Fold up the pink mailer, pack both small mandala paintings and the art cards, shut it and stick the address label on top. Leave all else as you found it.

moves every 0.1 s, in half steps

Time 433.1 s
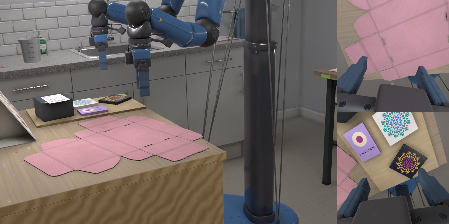C517 R430583691500600500485500599094e494539736 L475583578500600500485500599094e528547634

hold
B501503504
B502510515
B503521529
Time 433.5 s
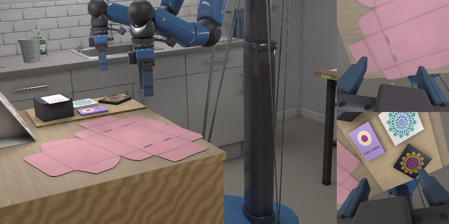C517 R430583685500600499482501598094e494539732 L479582574500600499482501598094e529547631

B505531542
B506539554
B507545563
B507549569
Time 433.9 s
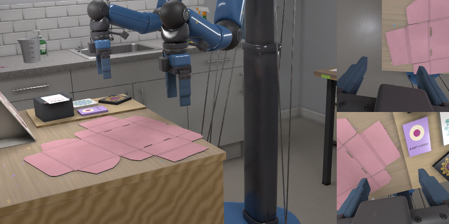C517 R438583643500600500465500594094e492539705 L505583542500600500465500594094e543547610

B507550571
B506549570
B506547566
B506542560
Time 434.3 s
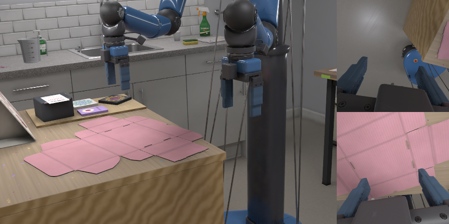C517 R456583597500600500447500585094e496539668 L543583512500600500447500585094e566547587

B505535550
B504526538
B503517524
B502507510
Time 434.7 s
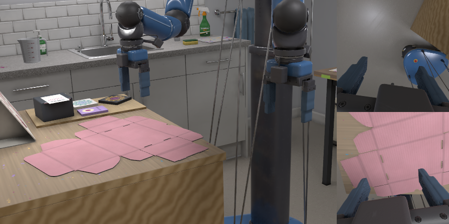C517 R469583576500600501438499579094e502539648 L565584500500600501438499579094e582547576

hold
L495494509
hold
hold
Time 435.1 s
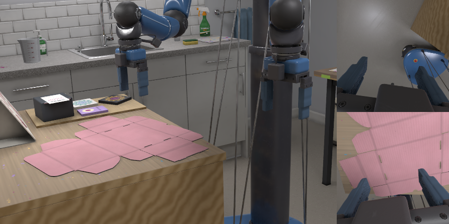C517 R468583578500600500438500579094e502539648 L563583503500600500438500579094e582547576

hold
hold
hold
hold
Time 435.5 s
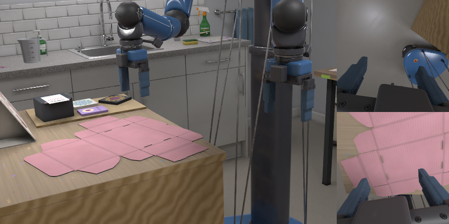C517 R469583577500600500438500579094e502539648 L564583501500600500438500579094e582547576

hold
R499504501 L499502501
R501516499e500518500 L501518499e500518500
R501532499e500536500 L501536499e500536500
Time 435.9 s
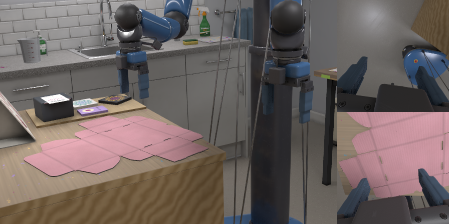C517 R468586577500600500438500579094e502541648 L563586502500600500438500579094e582549576

R501546499e500544500 L501546499e500544500
R500550500e501542501 L500548500e500542503
R499548501e501542501 L499546501e500542503
R499540501e500542500 L500540503e500542500
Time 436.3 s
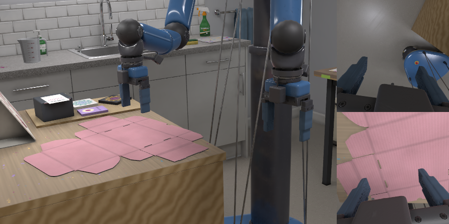C517 R468597577500600500438500579094e502550648 L563597502500600500438500579094e582558576

R501528501e499540499 L501530501e500540497
R501512501e499526499 L500514500e500524497
R501502499
hold
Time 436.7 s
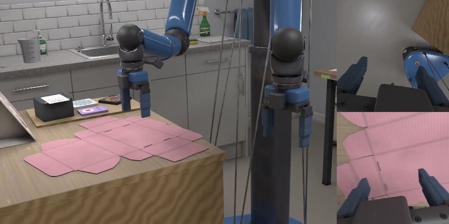C517 R468599577500600500438500579094e502556648 L563599502500600500438500579094e582564576

L501500501
hold
R499502507500500500460 L497500506500500500460
R489510544500498500460 L478508536500500500460
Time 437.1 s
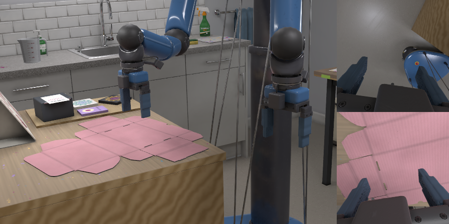C517 R468600579500600500438500579094e502556648 L563600503500600500438500579094e582564576

R480520587500498503460 L455518573497498500460
R475526610500498503460 L443522595
R474526614500498503460 L442520599497498500460
R472526613502498504460 L443520597497498500460
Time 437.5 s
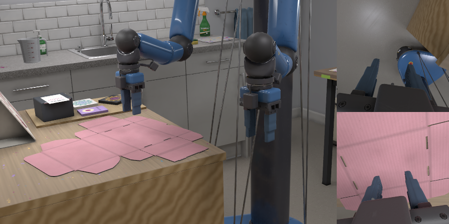C517 R462605602498600500437499578038e506564665 L550604523501600497437502578044e583568591

R475526610502496504460 L443522595499498501460
R475528607502496504469 L442524590499498501463
R475528607502498504500 L443526592499498501500
R475526610502498504500 L442524593499498501500
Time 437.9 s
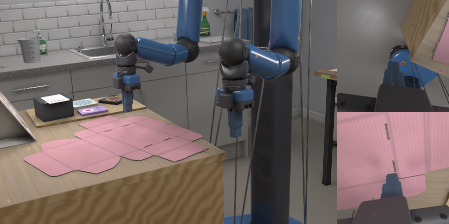C517 R457611626495600500435497576000e513568681 L538610544501600495436504577000e587569604

R475526610 L442522596499496501500
R475526610502498504500 L442522596
R475524604502496504500 L442522593499498501500
R485516567 L442522590497498503500
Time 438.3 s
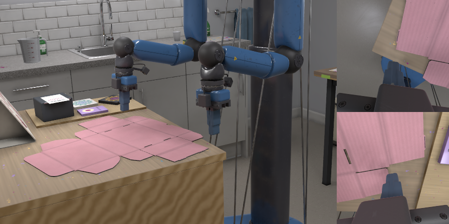C517 R452617650493600500434496575000e522569691 L525614565501600493434506575000e592569608

R494506522 L444522587
L464516557
L487506520
hold
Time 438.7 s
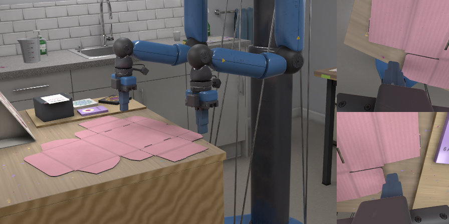C517 R451617650493600501433495575000e523569691 L519617574500600493434505575000e593569608

L500500500500498500500
hold
hold
R503522503499502501500 L497520506500502500500
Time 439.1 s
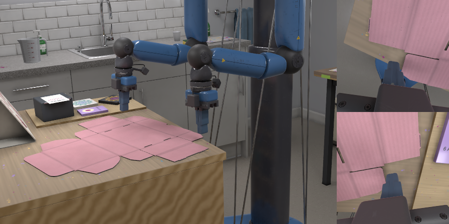C517 R451617650493600500434495575000e523569691 L519617575500600492434506575000e593569607

R506542505 L496542510
R506538505 L499540507
R503526503 L500526503
R503520500 L500518500
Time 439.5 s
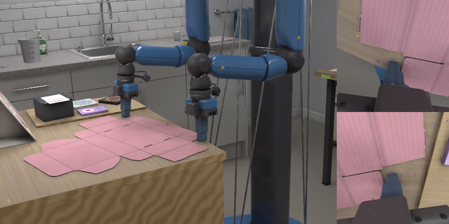C517 R452624651492600500434495575000e525569692 L518624576500600492434506575000e593569608

R501522499 L500522500501500501500
R501524499
hold
hold
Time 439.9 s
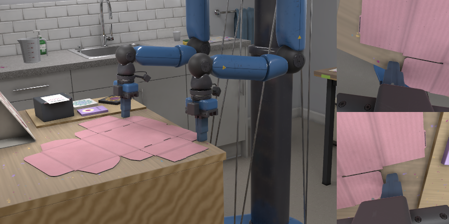C517 R452624651492600500434495575000e524569692 L518624576498600493434504575000e593569608

R504512501 L499510501
R507502501 L499500504
R511500497 L495498509499502499500
R515500487 L492500506
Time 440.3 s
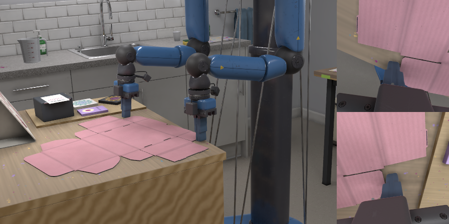C517 R453624650492600500434495575000e525569693 L517624577500600493435506576000e593569608

R514500464 L498500479
R509500446 L502500450
R502500459 L502500459
R498500482
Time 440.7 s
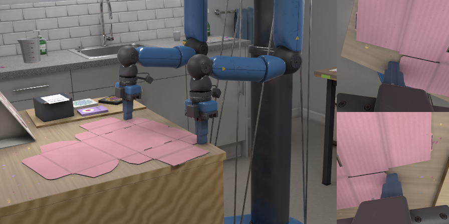C517 R455624642492600501434494575000e523569691 L518624570500600493435505576000e591569607

hold
hold
hold
R501500501
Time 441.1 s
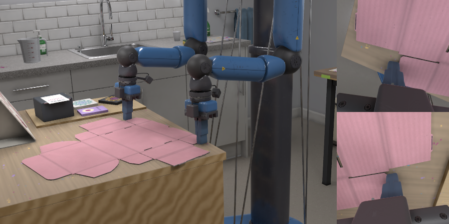C517 R455624642492600500434495575000e522569691 L518624570500600492435505576000e591569607

hold
hold
R501500499500504500500 L499500499500502500500
R504502498499506499500 L499500499500504500500
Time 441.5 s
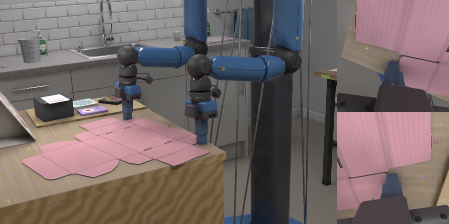C517 R455624642492600500436495576000e522569691 L518624570500600492435506576000e591569607

R504502498494504495500 L499502499500504500500
R504502498488500489500
R504492496484500485500
R505482494479500484500
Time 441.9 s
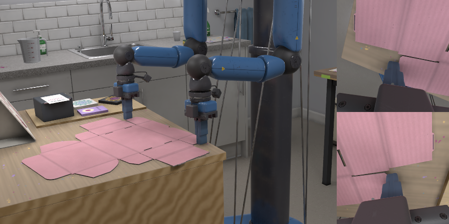C517 R455622642501600491437508577000e522569691 L518624570500600492437506577000e590569607

R508472491475500480500
R511466488472500477500
R515464481472498477500
R519466477472498477500
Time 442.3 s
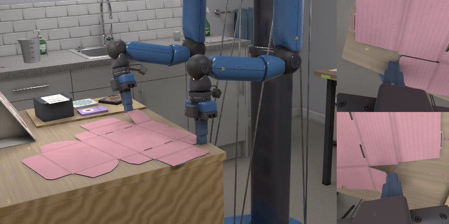C517 R457615639516594471440533573000e520569690 L518624569500600492436506577000e590569607

R524472471474498479500 L499502501501500501500
R528476466479500481500
R530480465487500488500
R531488463494500495500
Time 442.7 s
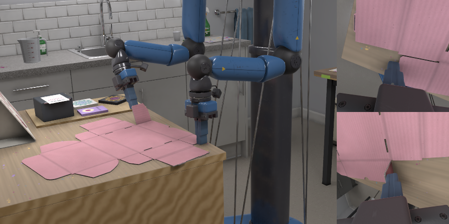C517 R464610632526587459444549567000e519569690 L518624569499600493436505577000e591569607

R528500466501500501500
R525508466510500509500
R525518466519500518500
R527528468525500520500
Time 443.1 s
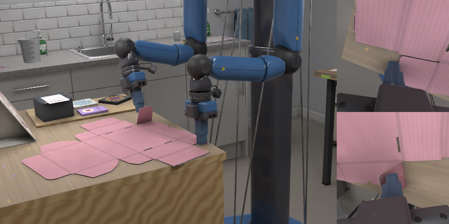C517 R470613624518593469441536572000e522569690 L518624569499600493436505577000e591569607

R523536472526500521500
R516540479528500523500
R511536485528500523500
R508528491525500520500
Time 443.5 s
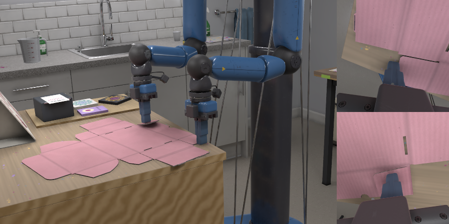C517 R473621620501599490437509577000e521569689 L518624570499600493437505577000e590569607

R506518497513500512500 L497500503
R503512500504500504500 L496500504501500501500
R504512501 L495502506506500505500
L495500506512500511500
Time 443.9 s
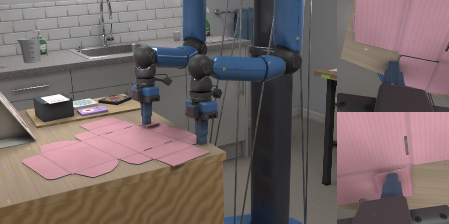C517 R473622620497600494436502577000e521569689 L517624570497600495436502577000e591569607

L493492507519500515500
L492480509522500517500
L489470512526500521500
L486466515529500524500
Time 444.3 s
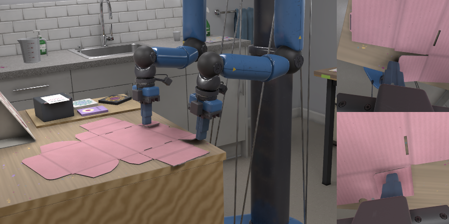C517 R473622620497600494436502577000e521569689 L517619571484598512437480576000e592569608

L481464521529500524500
L477466525529500524500
L473472532526500521500
L468480538523500519500
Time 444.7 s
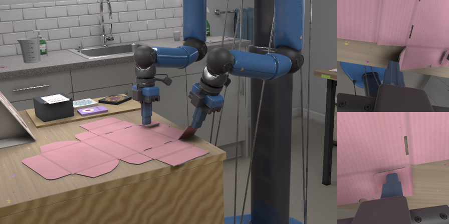C517 R473622620497600494436502577000e521569689 L513611576468590530443456569000e592569608

L465488541516500512500
L465490538
L469496534496500499500
L474508531488500492500
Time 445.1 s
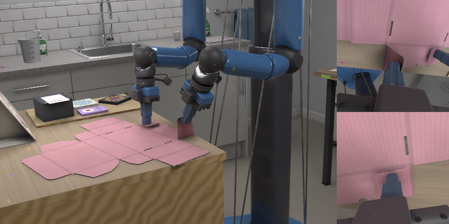C517 R473622620497600494436503577000e521569689 L505610584467589532444454569000e592569608

L474518531481500485500
L473528532476500478500
L476536527475500477500
L481540521474500479500
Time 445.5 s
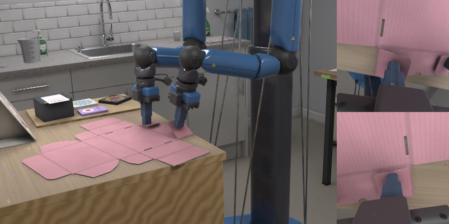C517 R473622620497600494436503577000e521569689 L500617591482597515438477575000e587569606

L488536513472500477500
L492528509474500479500
L496516504484500488500
hold
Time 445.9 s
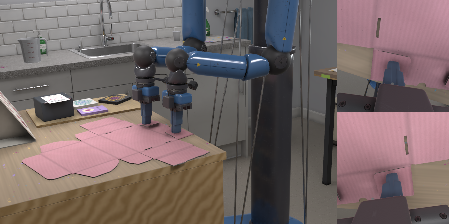C517 R473622620497600494436503577000e521569689 L499622592494600498437497577000e581569605

hold
R502506504 L503498497
R491476522 L516470479
R475444545 L534442457
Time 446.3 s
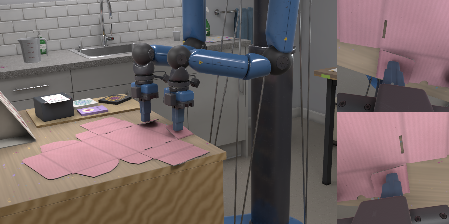C517 R472618623498600494436503577000e521569689 L501617589494600499437497577000e582569605

R459440560 L546444441
R446458562 L545462430
R428484534501500501500 L515486421499500499500
R411502500503500503500 L481506415497500497500
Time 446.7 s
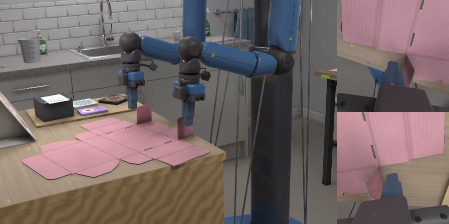C517 R459611633497600494436503577000e520569689 L507611574494600499437497577000e584569604

R405512473504500501500 L452514413496500496500
R405516459504500501500 L441516416496500496500
R407516456504500504500 L438516419497500497500
R412512457503500506500 L441514422497500497500
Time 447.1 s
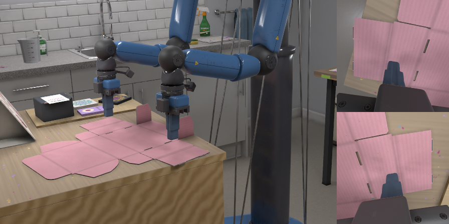C517 R438615624496600497436499577000e504566676 L494615555497600497436500577000e568566595

R413512459503500506500 L441512422494500497500
R413514459 L441514422494500497500
R416518458503500503500 L443518426496500499500
R425522461503500503500 L448522436496500499500
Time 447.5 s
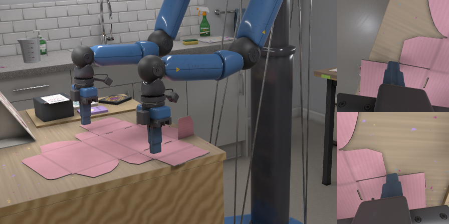C517 R419618615494600500436496577000e488558664 L482618539499600494437504577000e552559584

R454528474502500504500 L467530459
R483532489 L485532486
R499520499 L497520500
hold
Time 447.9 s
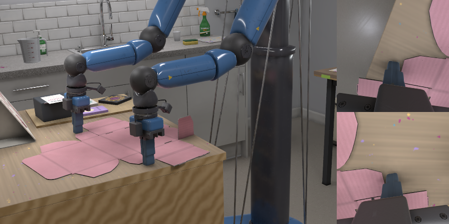C517 R415623612492600501436495577000e482553660 L478624535499600493437505577000e546554580

hold
hold
hold
hold
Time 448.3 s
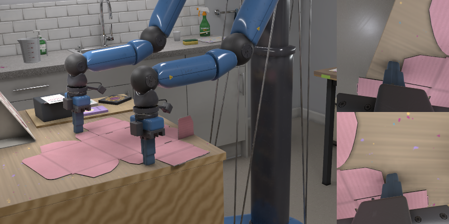C517 R415624612492600501437495577000e482554660 L478624535499600493437505577000e547554580

R501502499
R501500499 L501500499
hold
hold
hold
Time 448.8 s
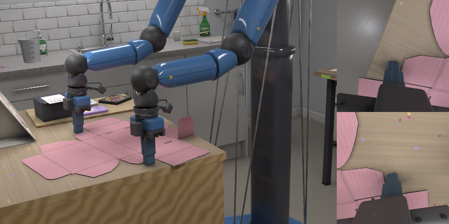C517 R415624612492600500437495577000e482553660 L478624535499600493437505577000e547554580

R507500493 L495500506
R514500488499500499500 L492500512
R511502491494500495500 L493502510
R506500497488502489500
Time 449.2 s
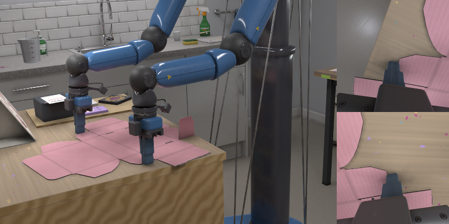C517 R417624610494600499436497577000e483554660 L477624536499600493437505577000e546554581

R503492497482500487500
R503482494479500484500
R507472493475500480500
R511464488472500477500
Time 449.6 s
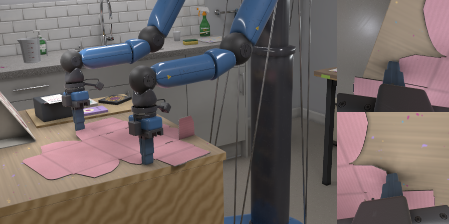C517 R417620610506598483438517576000e480554663 L477624536499600492437506577000e546554581

R516464482472500477500
R519466477472498477500
R524470471474498479500
R528476466478500480500
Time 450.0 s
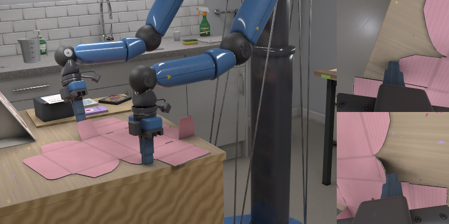C517 R421613605522591464442542570000e477553665 L477624536499600492437506577000e546554581

R530482465487500488500
R530488465494500495500 L499502501
R528498466503500503500
R527508468510500509500
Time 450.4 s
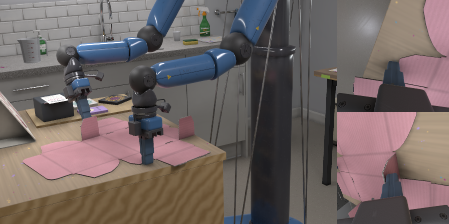C517 R427610597526588460444548568000e479553664 L477624536499600492437505577000e546554581

R525520466519500515500
R525528466525500520500
R521536471528500523500
R517540478529500524500
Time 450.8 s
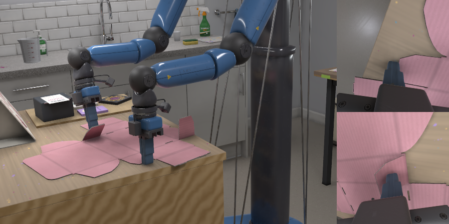C517 R433616590513596476439527574000e485554657 L477624536499600493437505577000e546554581

R511536485528500523500
R508530491525500520500
R504520496515500514500 L497502503
R501510499 L496500504501500501500
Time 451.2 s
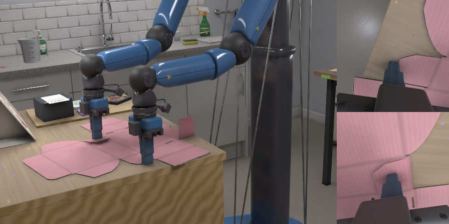C517 R435622588498600494437504577000e488552651 L477624536499600492437505577000e546554581

L495502506506500505500
R501510499 L493500507513500509500
L493492507519502515500
L492482509522502517500
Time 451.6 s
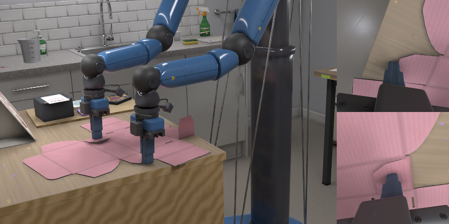C517 R435622588498600494436503577000e488552651 L477623537493600500437495577000e548555579

L491474510525500520500
L488466513528500523500
L482464519529500524500
L477468525529500524500
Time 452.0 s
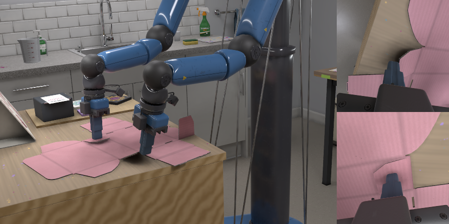C517 R435622588498600494436503577000e488552651 L475616539477595519439471574000e551556577

L472472531526502521500
L472476534523502519500
L470482535516500512500
L470490535
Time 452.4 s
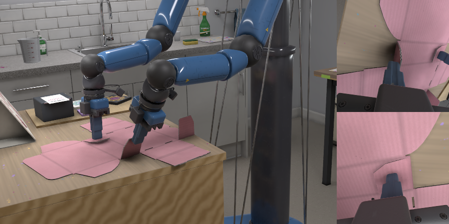C517 R435622588498600494436503577000e488552651 L469610546465587534445451568000e552556576

L470498532497500497500
L472508531490500491500
L472520531481500485500
L472530531474500479500
